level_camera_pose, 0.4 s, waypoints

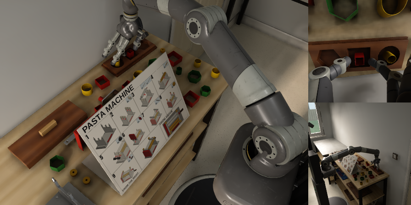R -68 866 978, -3 100 -2, -73 -3 -69, 44, tips 0 -35 176, 30 123 159, 0 33 178, -30 124 157. Base. Camera 915, 4 79 61, 100 -5 0
R483717495497600498427497431044t500500500i500500500m500500500r500500500 B500500500

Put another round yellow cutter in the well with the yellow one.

R484708494497600498427497431044i500502498m500499500
